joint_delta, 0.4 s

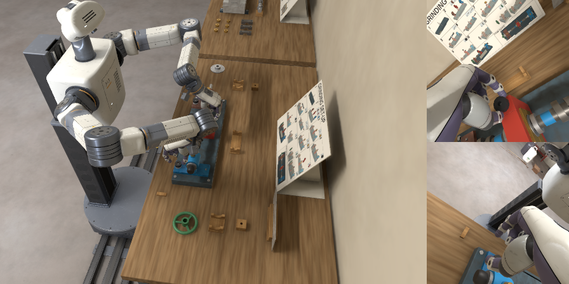R joints 119 45 -122 92 -46 108 42, 446 -280 183, 0 0 -100, -100 1 0, 22, tips 15 21 124, 15 72 125, 6 44 74, -10 40 66, -21 39 60. L joints 96 22 -91 109 59 -88 88, 534 -1 154, 0 0 -100, -100 0 0, 7, tips 5 -31 124, 24 -61 125, 6 -44 69, -10 -42 62, -21 -41 56. Torso joints 636. Base. Camera 691 -1043 1145, -10 67 -74, 99 14 0

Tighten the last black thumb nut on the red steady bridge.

R500500500499500500499499t500500500i500500500m500500500r500500499l501500499 L500500500499500501499496t492499500i507501500m500500499r500500500l500500500 B500500500
